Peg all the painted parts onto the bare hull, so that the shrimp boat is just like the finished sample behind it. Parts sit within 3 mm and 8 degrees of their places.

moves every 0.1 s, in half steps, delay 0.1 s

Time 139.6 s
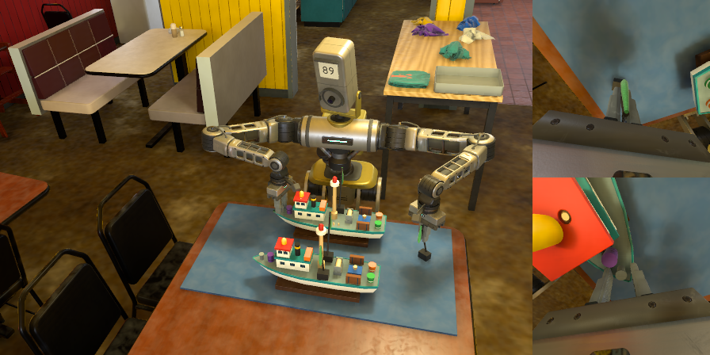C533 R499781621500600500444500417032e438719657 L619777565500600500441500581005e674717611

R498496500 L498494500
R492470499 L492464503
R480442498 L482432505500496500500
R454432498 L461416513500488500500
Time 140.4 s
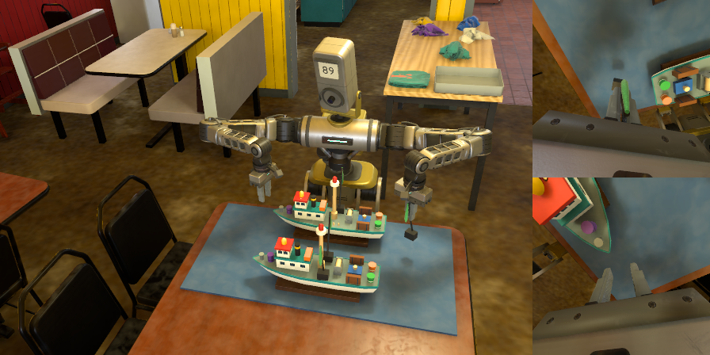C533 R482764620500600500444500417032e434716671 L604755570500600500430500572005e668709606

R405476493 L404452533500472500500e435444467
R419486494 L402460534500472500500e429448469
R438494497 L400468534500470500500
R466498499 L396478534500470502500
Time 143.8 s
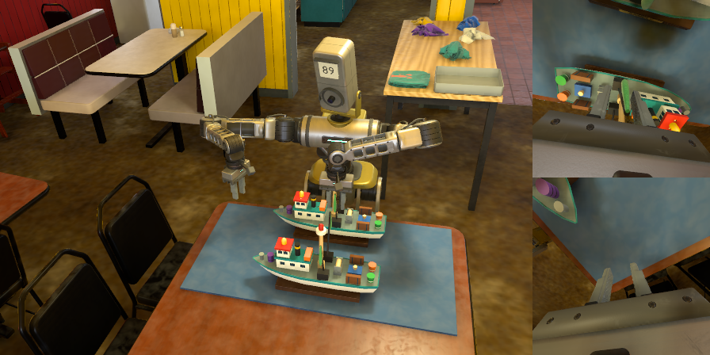C533 R461759619500600500444500417032e433719684 L548758590500600500404500528036e619689589

L554446526
L581472532
L598498521e594504527
L600512494
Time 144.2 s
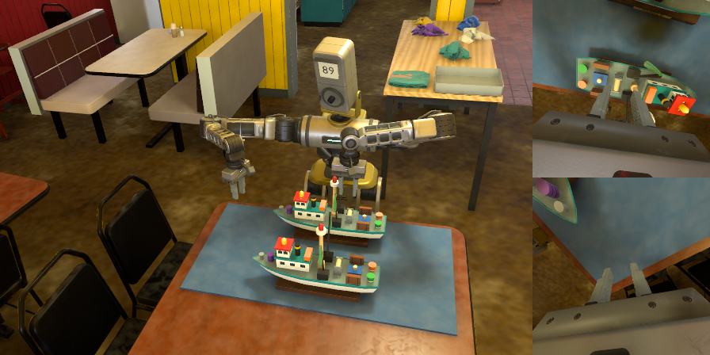C533 R461759619500600500444500417032e433719684 L561747595499600500404499528036e631685594

L591518461500500498500
L586516439
L590512439
L588508449
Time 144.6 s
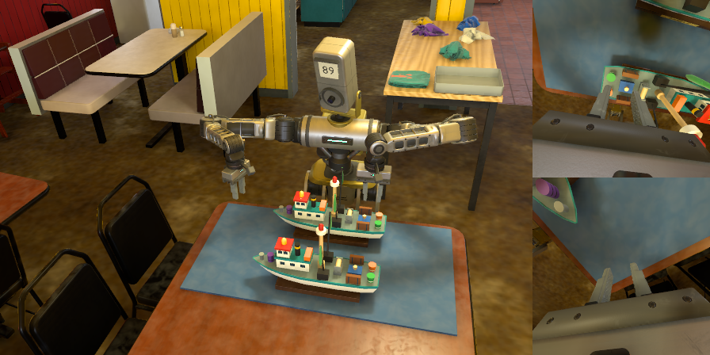C533 R461759619500600500444500417032e433719684 L578750588500600500404500528036e650692598

L578504466
L557502482
L528500494e519506517
hold
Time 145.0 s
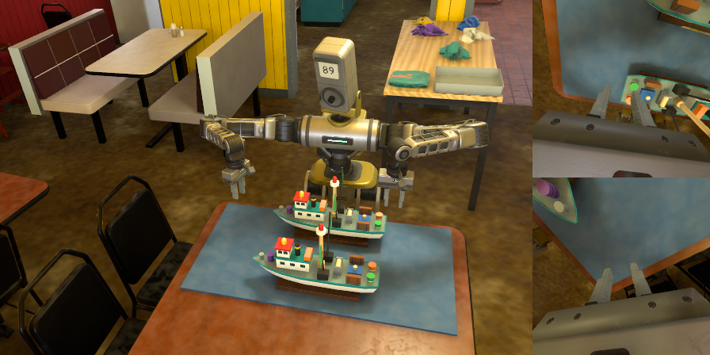C533 R461759619500600500444500417032e433719684 L595751580500600500404500528036e663700604

hold
hold
hold
hold
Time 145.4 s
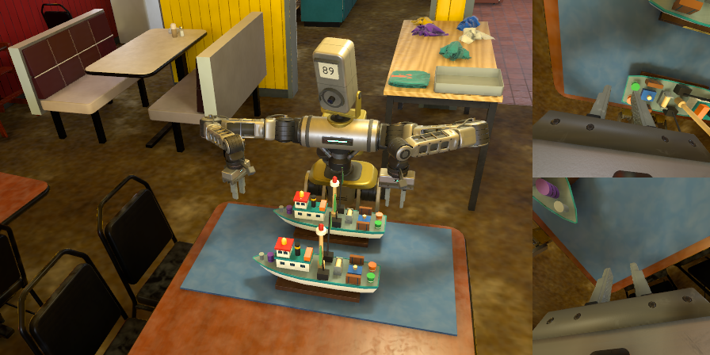C533 R461759619500600500444500417032e433720684 L596751580500600500404500528036e663700604

hold
hold
hold
hold
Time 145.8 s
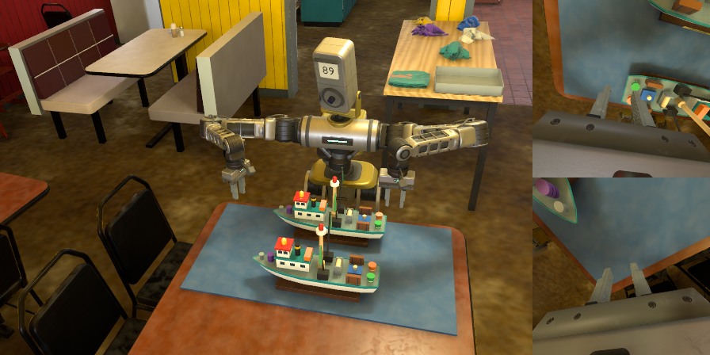C533 R461759619500600500444500417032e433720684 L596751580500600500404500528036e663700604

hold
hold
hold
hold
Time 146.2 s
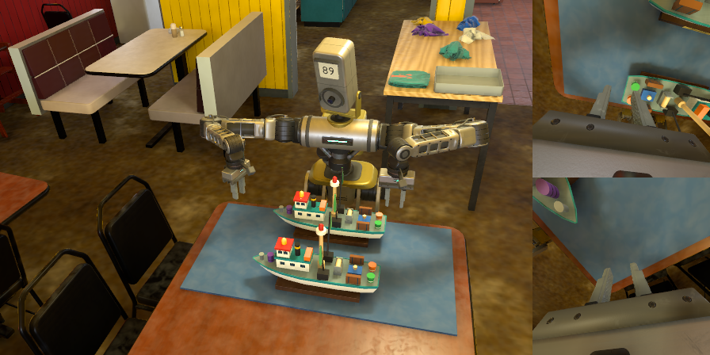C533 R461759619500600500444500417032e433720684 L596751580500600500404500528036e663700604

done
